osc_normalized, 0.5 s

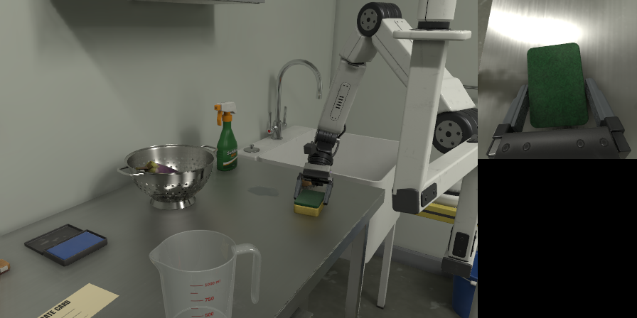R 431 -11 926, -13 70 -71, 98 18 0, 68. Camera 32 937 1374, 52 -79 -32, -83 -56 1

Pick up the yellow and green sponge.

[0.002, 0.001, -0.013, 0.000, 0.000, 0.000, -0.29]
